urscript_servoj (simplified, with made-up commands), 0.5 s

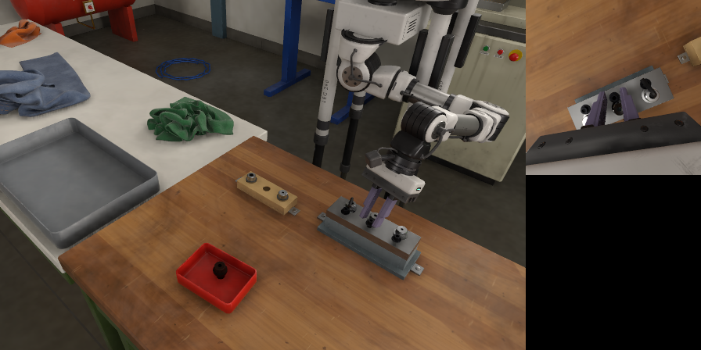R joints -99 82 72 117 91 86 -4, 643 273 95, 40 -9 -91, -21 -98 0, 24. Torso joints 578. Base. Camera 1250 454 679, -61 -48 -63, -63 77 2
servoj([-1.7211, 1.4264, 1.2585, 2.0395, 1.5911, 1.4937, -0.0776])
rq_move(198)
set_torso([0.578])
set_base([0.000, 0.000, 0.0000])

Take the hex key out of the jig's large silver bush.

servoj([-1.6985, 1.4726, 1.2180, 2.0131, 1.5391, 1.5318, 0.0740])
rq_move(184)
set_base([0.000, 0.000, 0.0001])
